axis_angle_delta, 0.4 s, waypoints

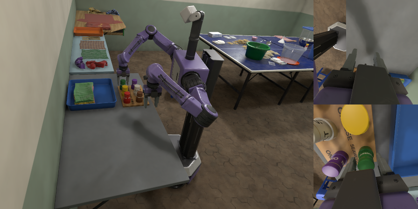R 497 -170 848, 0 0 -100, 98 18 0, 62. L 330 328 992, 0 0 -100, 98 18 0, 52. Base. Camera 471 1236 1632, -16 -81 -57, -99 11 11

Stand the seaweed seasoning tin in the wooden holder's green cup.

right position: 0.0 0.0 3.0; rotation: 0.63 0.12 0.76 0.4; gripper: 6.5
left position: 0.0 0.0 0.1; rotation: -0.06 -0.99 0.12 0.6; gripper: 6.3
base: -0.1 0.0 0.0
